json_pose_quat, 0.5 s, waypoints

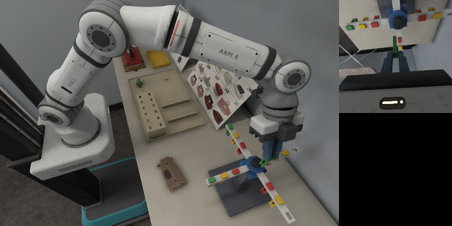R 614 -392 351, -2 -39 -92, 100 -3 -1, 13. Base. Camera 306 -519 811, 16 60 -78, 95 -31 -4
{"arm": {"position": [0.614, -0.392, 0.351], "rotation": [0.138, 0.703, 0.682, -0.147], "gripper": 0.013}, "base": [0.000, 0.000, 0.000]}

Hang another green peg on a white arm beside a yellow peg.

{"arm": {"position": [0.629, -0.494, 0.326], "rotation": [0.143, 0.692, 0.692, -0.147], "gripper": 0.000}}
